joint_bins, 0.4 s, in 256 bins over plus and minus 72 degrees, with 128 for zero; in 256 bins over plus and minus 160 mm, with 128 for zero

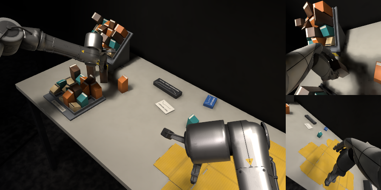R joints 40 95 -19 115 -96 74 -144, 523 -380 264, 0 0 -100, 100 0 0, 104, tips 9 -10 133, 25 112 135, 6 113 135, -11 113 131. L joints 92 45 -112 68 72 -55 94, 854 322 93, 0 0 -100, -79 -61 0, 36, tips 14 -22 134, 25 -74 136, 7 -74 136, -11 -44 71. Torso joints 649. Base. Camera 100 -460 830, 63 43 -65, 60 -80 5

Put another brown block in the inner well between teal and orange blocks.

128 128 128 128 128 128 128 255 128 128 128 128 128 128 128 128 128 128 128 128 129 129 129 129 128 127 128 43 131 98 118 127 139 124 127 138 123 128 128 126 128 128 128 128
